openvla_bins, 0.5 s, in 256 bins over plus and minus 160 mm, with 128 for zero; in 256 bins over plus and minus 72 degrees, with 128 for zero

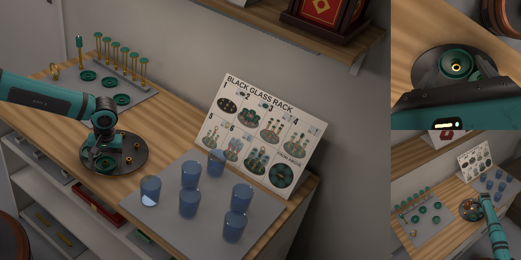R -315 117 1448, -11 77 63, -99 -6 -10, 86. Base. Camera 1064, 11 -77 -63

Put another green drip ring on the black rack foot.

122 82 125 128 128 128 200 128 128 128
